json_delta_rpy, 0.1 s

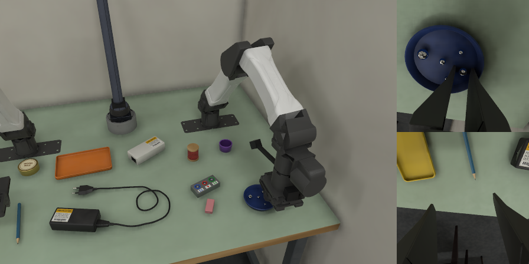R 399 -299 127, -2 0 -100, -6 100 0, 75. L 438 353 17, 0 -1 -100, -1 100 -1, 20. Camera 962 18 684, -77 20 -61, 25 97 0

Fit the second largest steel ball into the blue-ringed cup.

{"left": {"position": {"x": 0.0, "y": 0.5, "z": -0.8}, "rotation": {"roll": 0.1, "pitch": 0.0, "yaw": 0.1}, "grip": 0.09}}
